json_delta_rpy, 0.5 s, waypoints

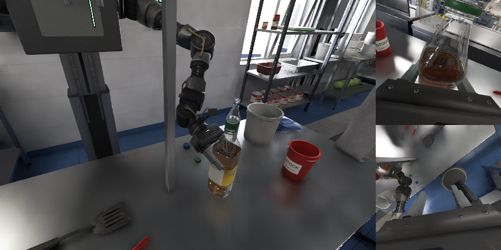R 461 39 546, 0 0 -100, -42 -91 0, 62. L 734 339 145, 89 25 -37, 27 -96 0, 75. Camera 1049 5 533, -74 43 -52, 48 88 5

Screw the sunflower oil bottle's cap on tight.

{"right": {"position": {"x": -0.3, "y": -0.2, "z": 0.1}}, "left": {"position": {"x": -0.6, "y": -0.3, "z": -0.3}, "grip": 0.59}}
